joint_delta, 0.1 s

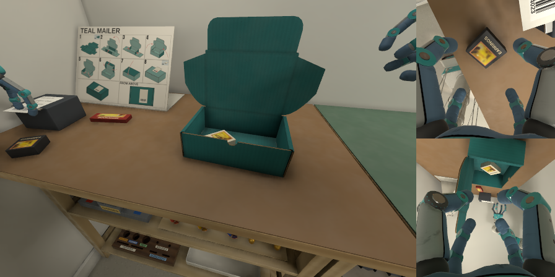R joints 54 63 -43 91 120 -67 -112, 507 -218 219, 7 77 -64, -78 44 44, 44, tips 0 -29 123, 28 0 123, 0 28 123, -28 0 123. L joints 59 96 -78 99 98 -68 -135, 382 537 101, -1 0 -100, 87 50 -1, 86, tips 0 50 123, 51 0 123, 0 -50 123, -50 0 123. Torso joints 496. Base. Head 13 34. Camera 162 19 258, 81 18 -56, 22 -98 0

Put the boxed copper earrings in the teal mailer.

R500500500500500500500501t500500500i500500500m500500500r500500500 L459465486486471551505490t500496500i496500500m500504500r504500500 B500500500
